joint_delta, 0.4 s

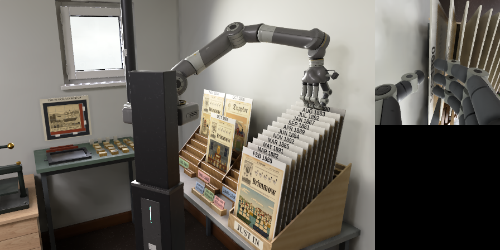R joints 39 54 -66 76 25 94 79, 251 -631 558, 8 -5 -100, -85 52 -9, 18, tips 0 -39 176, 30 2 172, 0 2 172, -30 2 172. Torso joints 991. Base. Camera -1248 -909 820, 82 52 -23, 53 -85 -3

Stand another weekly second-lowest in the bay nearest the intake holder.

R500500500500500500500482t500541487i500478484m500478485r500478485 B500500500
